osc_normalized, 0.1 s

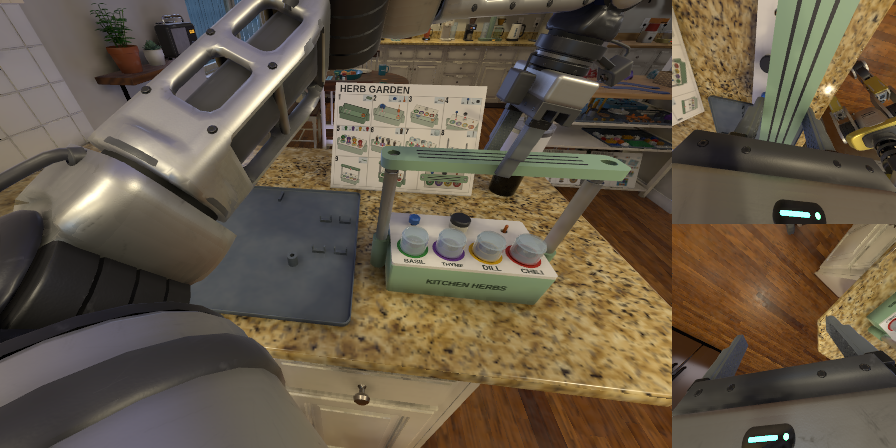R 380 -319 340, 0 0 -100, 0 100 0, 110. L 533 156 258, -12 13 -98, -77 -64 1, 52. Base. Head 46 40. Camera 99 61 439, 53 55 -64, 72 -69 0

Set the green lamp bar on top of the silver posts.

[0.000, 0.000, 0.000, 0.000, 0.000, 0.000, -1.00, 0.001, 0.000, -0.029, 0.000, 0.000, 0.000, 0.28, 0.000, 0.000, 0.000, 0.000, 0.000]
